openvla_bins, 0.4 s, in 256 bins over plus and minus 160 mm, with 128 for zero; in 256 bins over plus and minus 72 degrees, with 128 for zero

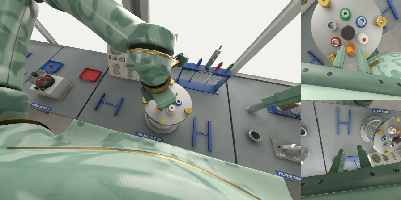R 311 3 250, -22 41 89, -97 -7 -21, 31. L 38 5 356, 18 39 90, 42 80 -44, 26. Base. Head 15 62. Camera 1384, 0 -48 -88

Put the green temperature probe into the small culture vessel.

151 76 166 130 125 106 72 120 108 102 124 123 113 60 128 128 128 128 128
